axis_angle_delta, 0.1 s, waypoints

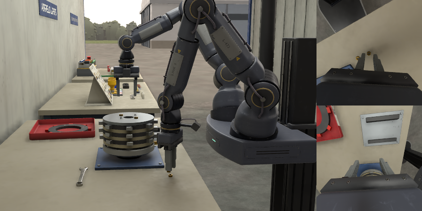R 491 -298 1041, 0 0 -100, -100 0 0, 62. L 353 161 859, 0 0 -100, 50 87 0, 24. Base. Camera 516 1373 1289, -10 -98 -18, -100 10 0

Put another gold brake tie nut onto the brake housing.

right position: 0.0 0.0 0.1; rotation: -0.29 -0.15 0.95 0.5
left position: 0.0 0.0 -0.1; rotation: -0.10 -0.69 0.72 0.2
base: 0.0 0.0 0.0
